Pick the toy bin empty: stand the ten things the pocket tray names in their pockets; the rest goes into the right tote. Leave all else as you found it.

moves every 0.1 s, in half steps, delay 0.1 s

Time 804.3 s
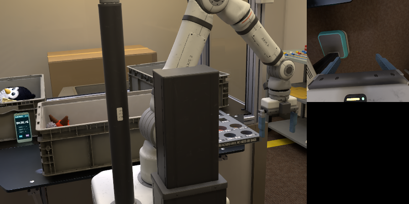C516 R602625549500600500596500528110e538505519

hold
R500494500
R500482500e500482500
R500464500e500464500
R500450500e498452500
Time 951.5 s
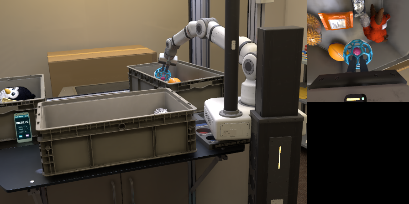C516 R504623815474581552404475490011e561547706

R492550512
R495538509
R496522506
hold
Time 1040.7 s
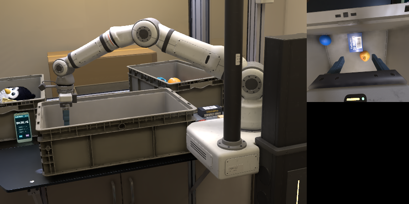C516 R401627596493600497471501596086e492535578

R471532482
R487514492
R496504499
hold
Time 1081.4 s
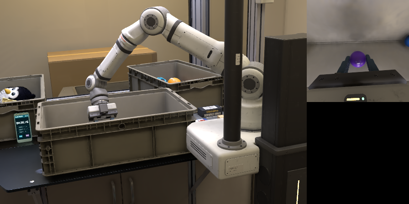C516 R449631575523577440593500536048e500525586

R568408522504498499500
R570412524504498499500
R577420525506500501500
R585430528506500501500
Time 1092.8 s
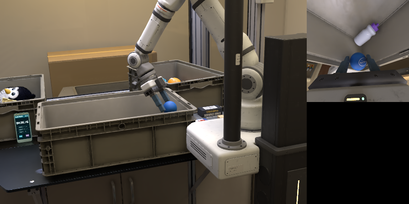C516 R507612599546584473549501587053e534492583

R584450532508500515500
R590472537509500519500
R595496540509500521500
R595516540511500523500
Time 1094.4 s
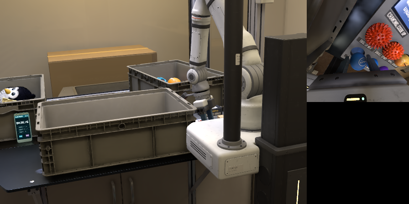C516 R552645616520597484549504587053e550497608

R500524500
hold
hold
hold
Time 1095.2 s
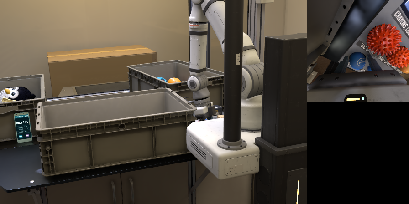C516 R552651615520597484549504587064e547502613

hold
hold
R500494500
R498474500
R496448503
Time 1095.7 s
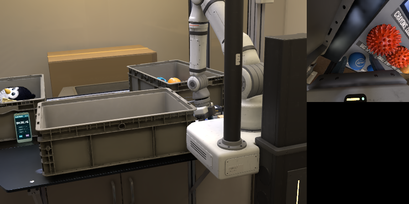C516 R552651616520597484549504587070e547502613

R492424503
R486410504500502498500
R479400505500504498500
R470394504498504498500
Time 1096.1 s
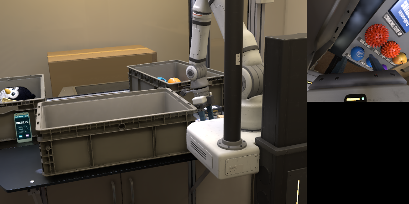C516 R550637616520597485550503587070e553491600

R466390503498506498500
R464388503495506497500
R460390504495508497500
R452394505495512495540
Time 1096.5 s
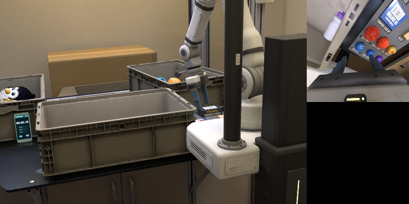C516 R543615617521596483553504585070e562482582

R438404505493518493500
R424418507490526489500
R414446507488530486500
R412472507487532484500
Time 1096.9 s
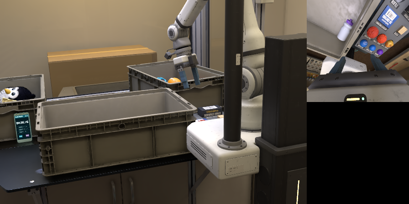C516 R532595618523594476563504578083e564480576

R412490507487534484500
R414498507487534482500
R414508507489534481500
R416522507489532481500
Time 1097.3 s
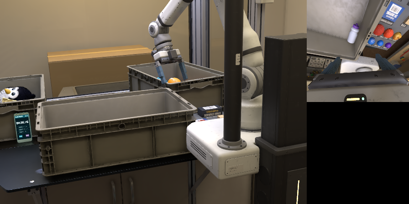C516 R514591619527589463579502561110e551485585

R430550504491526483500
R446578504492520487500
R466598501497512492500
R484606500499506496500
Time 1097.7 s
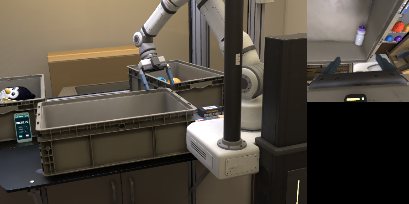C516 R499600620529583452589494545110e537496596

R496606499500502500500
R500606500
R500604502
R500600500
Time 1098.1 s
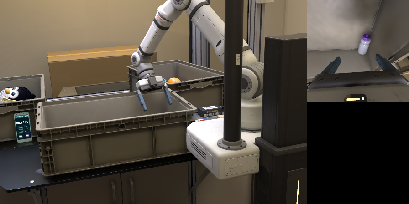C516 R497622620530582450590493543110e528507605

R500582500
R500560500
R500532500
R500512500
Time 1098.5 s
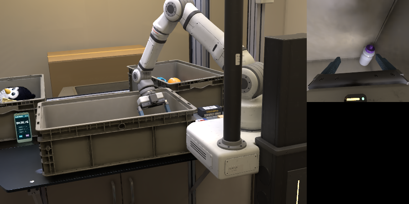C516 R497639620530582450590493543110e522517610

hold
hold
hold
R510516497
R517534491
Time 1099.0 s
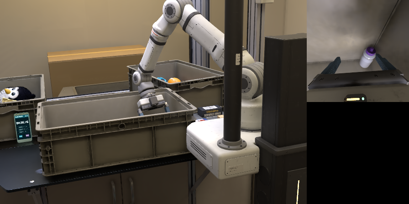C516 R497641620529582451590493543110e521518611

R523546489
R523548489
R517544491500502498500
R509538495
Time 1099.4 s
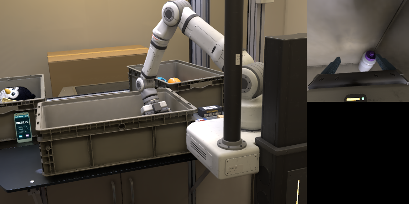C516 R501649618529582451590493543110e520521613

R497524494
R487510492
R478500491
R476498491
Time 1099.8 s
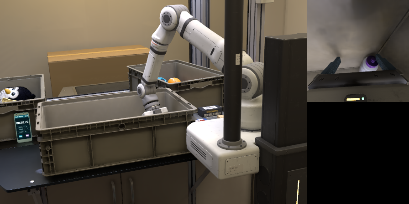C516 R501654617530581450590493542110e518525614

R478500491
R478500491
R478500491
R478500491
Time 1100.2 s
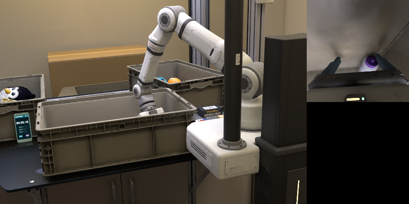C516 R496654615530581450590493542110e515526613

R478500491
R478496491
R487484494
R495468497500500502494
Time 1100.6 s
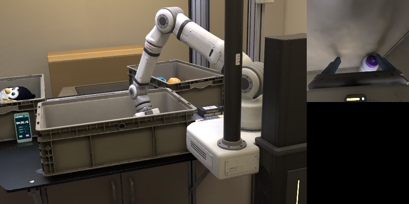C516 R492654613530582450590493542110e513527611

R502460498498502502500
R505458495494506501500
R509466493490510500500
R511472490486512500494
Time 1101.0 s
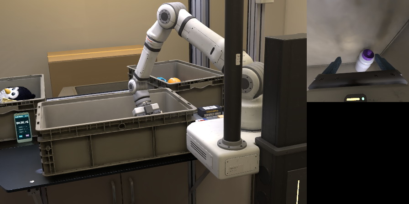C516 R492647613528581449591494540104e516522609

R513478490484514500500
R512478488484516500494
R514476488486516498500
R512476488486514498494
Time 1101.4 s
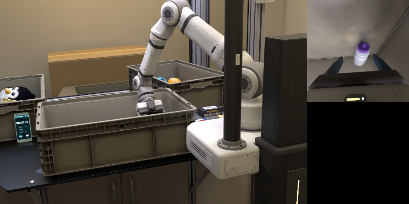C516 R494642611522575438595498532092e520520612

R511480490486512500500
R509486493488508500494
R505490495492506499500
R504494497496504499494
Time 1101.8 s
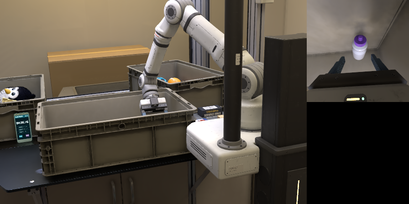C516 R496638609517569430597500524080e523519614

hold
hold
hold
R505520493500504500500
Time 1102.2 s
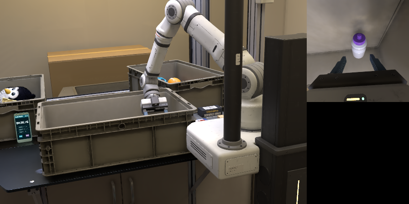C516 R497637608516568428598500522074e523519614

R510540486500508500500
R513552480500508500500
R513550476500508500500
R512544470
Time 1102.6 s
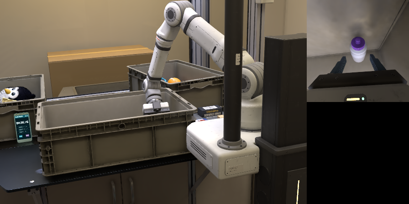C516 R498644606514568428598500518074e522522616

R508538471
R506530471502502502500
R504524475
R504512485
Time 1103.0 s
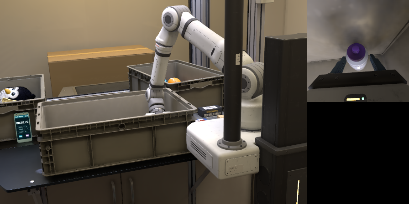C516 R500652600512568427599500516074e520526617

hold
hold
R500500500500500500460
R500500500500500500460
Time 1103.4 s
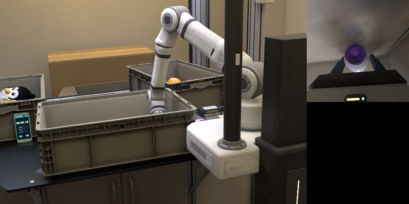C516 R501653598511568428599500515074e519527617

R500500500500500500460
R500500500500500500460
R500500500500500500460
R500500500500500500490
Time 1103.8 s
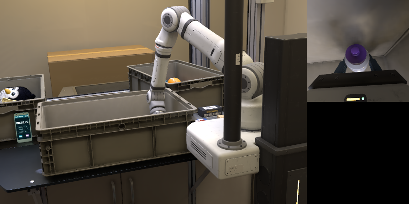C516 R500654598511568428599500515059e519527617

R500500500500500500490
R500500500500500500490
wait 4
R499478504
R499454508
R500432514
R502424516500498500500
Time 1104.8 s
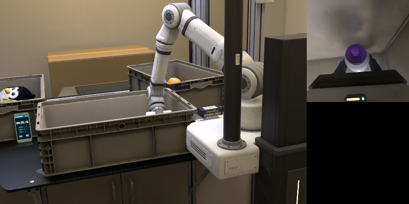C516 R500648600511568428599500515059e521523616

R503412518500498502500
R507400519501498504500
R509390521503498506500
R511386521503498506500
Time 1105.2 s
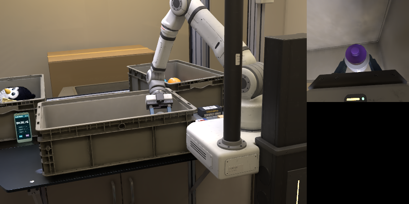C516 R501629604510569428599502516059e528511610

R511386523503496508500
R514388526506496511500
R518396536511494519500
R521410543514490524500
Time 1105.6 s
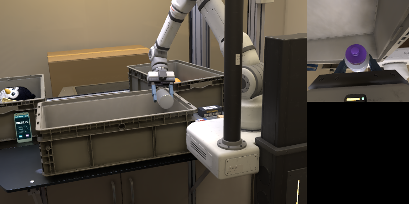C516 R504606609507573432598509519059e540497601

R519436548516488528500
R517462548519488530500
R517484546521486529500
R519494544523486529500
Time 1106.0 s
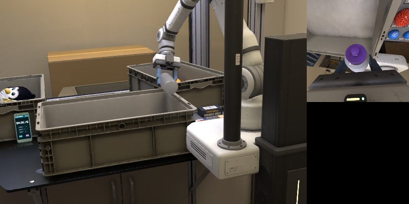C516 R507594619496581441593525528059e552489594

R516500542523486529500
R516502542523486529500
R516502542524484527500
R517500544524484527500
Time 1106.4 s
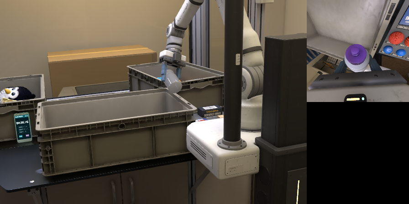C516 R511594627484587453582538542059e558486592

R517500544526484526500
R517500544526486526500
R517500544526486524500
R517498544526486522500
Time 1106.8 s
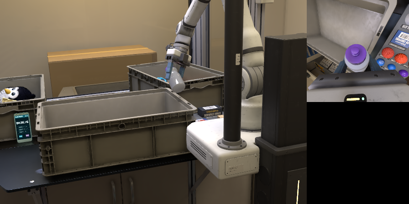C516 R514594636471590467569543558059e563484590

R517498544528484522500
R516498542530484522500
R516498542530486522500
R517498544530486522500
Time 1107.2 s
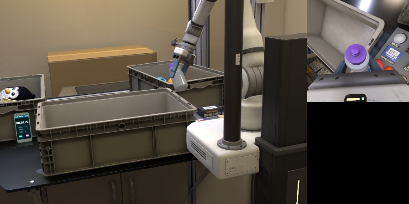C516 R517594645460590481555540573059e567483589

R517500544530486522500
R517500546531484520500
R520508550531486518500
R522520555531486518500
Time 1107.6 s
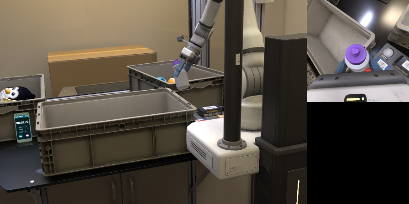C516 R521594655448585494541531586059e570483589

R528538565531486518500
R533554572533488517500
R535568574530490514500
R535576574526490512500
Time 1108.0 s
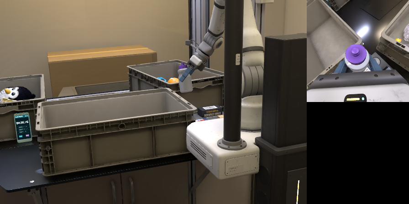C516 R527603668438578507530515594059e573487599

R530584568522492509500
R524588563520494509500
R509592547515496506500
R497592533511498504500
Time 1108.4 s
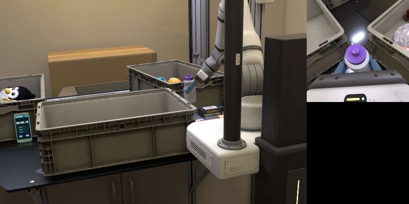C516 R532620682432572514524503597059e576499618

R489578518
R487558508
R490530501
R494512501
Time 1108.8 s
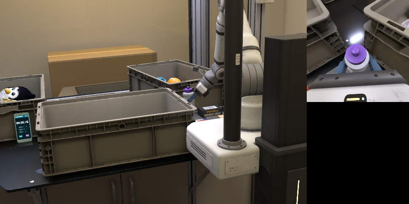C516 R531635685431571516523500597059e575511630

hold
hold
hold
R497504496
R493512495502498502500
